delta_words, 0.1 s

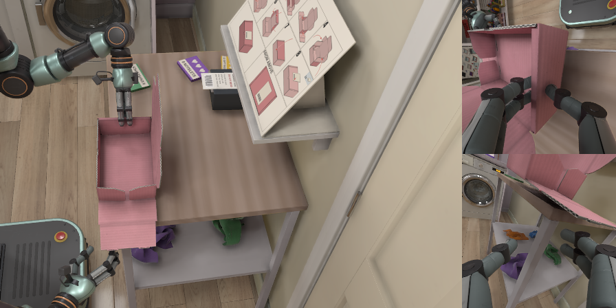R -221 1212 656, 36 9 93, 87 -40 -30, 60, tips 0 -39 145, 12 37 147, -12 38 146. L -195 1068 1005, 10 81 -58, -12 59 80, 11, tips 0 17 144, 12 -10 147, -12 -11 147. Base. Camera 1967, 8 76 64, 99 -10 0

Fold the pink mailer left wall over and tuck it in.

R right 0 open 1t500499500i500500500m500500500 L right 4 up 6 near 38 tipnear 7 cw 6 tipright 3 open 2t500502500i500499499m500499499 B500500500
